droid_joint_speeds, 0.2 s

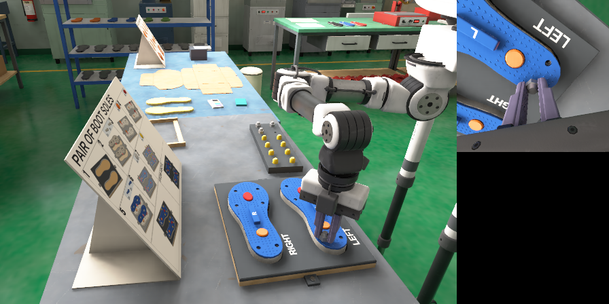R joints 1 94 -83 103 -85 96 -136, 560 383 52, 0 0 -100, -85 53 0, 16. Torso joints 576. Base. Camera 743 902 510, 2 -88 -48, -100 -3 2

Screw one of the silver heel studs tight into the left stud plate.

[0.00, 0.04, -0.03, 0.00, 0.04, -0.04, 1.04, 1.00, 0.000, 0.000, 0.000, 0.00]
